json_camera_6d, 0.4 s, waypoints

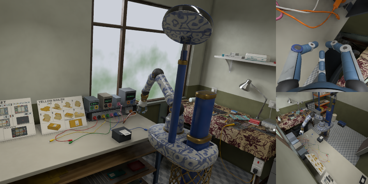R 31 201 2103, -16 81 56, 75 -27 60, 24, tips 0 -20 147, 17 10 146, -17 10 146. Base. Camera 818, 9 -96 -26
{"arm": {"position": [0.031, 0.201, 2.103], "rotation": [-0.642, -0.518, 0.565, 0.750, -0.272, 0.603], "gripper": 0.024, "thumb": [0.000, -0.020, 0.147], "index": [0.017, 0.010, 0.146], "middle": [-0.017, 0.010, 0.146]}, "base": [0.000, 0.000, 0.000]}

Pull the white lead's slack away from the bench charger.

{"arm": {"position": [-0.039, 0.183, 2.132], "rotation": [-0.691, -0.523, 0.499, 0.697, -0.299, 0.652], "gripper": 0.024, "thumb": [0.000, -0.020, 0.146], "index": [0.017, 0.010, 0.146], "middle": [-0.018, 0.010, 0.146]}, "base": [0.000, 0.000, 0.000]}
